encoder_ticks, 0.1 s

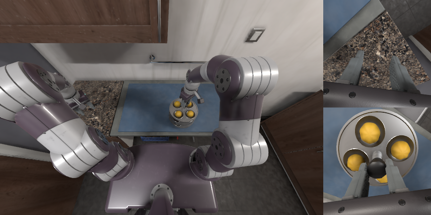R joints -6 6 26 105 0 43 -34, 402 -150 1097, 0 0 -100, -64 77 0, 33. L joints 41 3 25 102 0 45 0, 333 427 1133, 6 5 -100, -67 74 0, 50. Torso joints 797. Base. Head 0 57. Camera 12 2 1659, 54 0 -84, 0 -100 0
1976,2115,2347,3237,2048,2538,1667,33,2519,2077,2336,3209,2052,2563,2051,50,797,0,0,2048,2049,2701

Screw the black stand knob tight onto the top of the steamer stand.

1975,2115,2348,3239,2047,2537,1976,23,2519,2076,2336,3209,2052,2563,2051,50,797,0,0,2048,2051,2701
